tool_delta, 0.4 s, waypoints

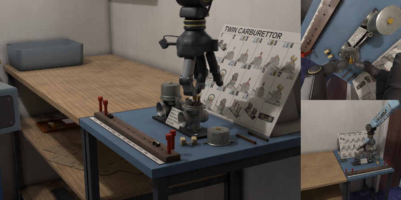R 116 319 1349, 0 100 -1, 44 0 90, 12, tips 0 -19 158, 30 124 157, 0 16 160, -30 122 160. Base. Camera 1232, -1 24 97, 100 3 0

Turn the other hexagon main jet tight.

R500500500500500501495t500504500i500500500m500496500r500503497 B499500500
